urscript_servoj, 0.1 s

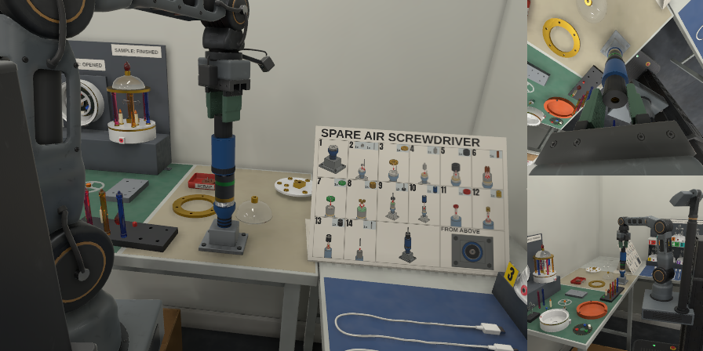R joints 33 -1 96 0 85 -167, 370 -199 303, 0 0 -100, -72 -69 0, 36. Torso joints 386. Base. Camera -341 -247 447, 93 -5 -36, -4 -100 5
servoj([0.5703, -0.0212, 1.6789, -0.0012, 1.4829, -2.9062])
rq_move(158)
set_torso([0.386])
set_base([0.000, 0.000, 0.0000])

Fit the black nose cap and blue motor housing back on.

servoj([0.5725, -0.0021, 1.6575, -0.0009, 1.4862, -2.9081])
rq_move(200)
set_base([0.000, 0.000, -0.0001])
